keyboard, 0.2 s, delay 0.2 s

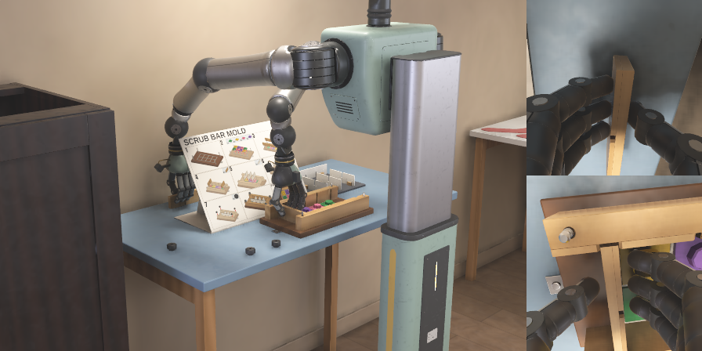R 71 745 2156, 7 100 5, 75 -9 66, 24, tips 0 -22 145, 23 20 147, 0 19 147, -23 20 147. L -278 763 2344, 1 100 0, -70 1 72, 8, tips 0 17 145, 23 -9 147, 0 -9 147, -23 -9 147. Base. Camera 1638, 0 28 96, 100 1 0

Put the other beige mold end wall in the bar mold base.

R> r17 w1 L> r17 x8 thumb 0 -1 -1 index 0 1 -1 middle 0 1 -1 ring 0 1 -1
